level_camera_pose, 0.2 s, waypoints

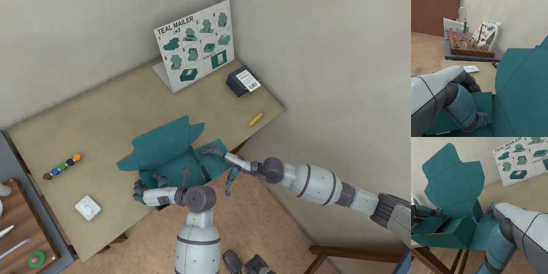R 185 940 252, -72 57 -41, -53 -6 85, 119, tips 21 -45 130, 30 159 131, 7 161 131. L -78 894 204, -37 70 61, 84 -3 54, 41, tips 22 -27 152, 30 -88 154, 6 -89 154. Base. Camera 950, 15 90 41, 99 -16 0
R546735313428557459447494585119t500500500i500500500m500500500 L480723301463570561584497554041t500500500i500500500m500500500 B500500500

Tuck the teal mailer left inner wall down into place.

R546737313430556456447500585119t500501500m488496502 L480723302465570562585495553049t499507500i500501500m500499500
